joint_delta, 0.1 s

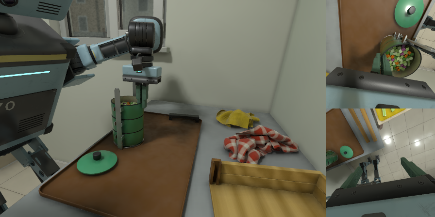R joints 15 138 46 101 138 -96 42, 417 -272 343, 0 0 -100, 0 -100 0, 110. L joints 148 41 -104 108 -70 87 -15, 481 179 150, -1 -1 -100, -98 -18 1, 5. Torso joints 320. Base. Camera 774 -280 324, -40 85 -33, 90 44 3

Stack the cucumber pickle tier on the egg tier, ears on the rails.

L499500500500499499500510 B500500500
